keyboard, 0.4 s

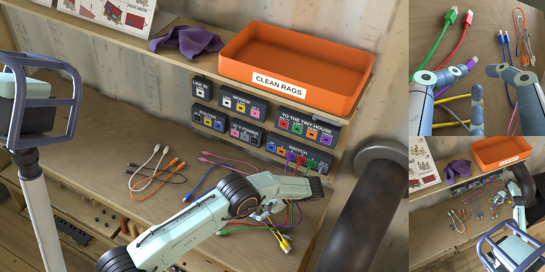R 154 1241 901, -82 56 13, -11 -36 93, 29, tips 0 -23 146, 19 11 147, -19 11 146. Base. Camera 1298, 0 70 72, 100 0 0

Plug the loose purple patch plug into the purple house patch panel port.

> a30 f29 w7 e1 z3
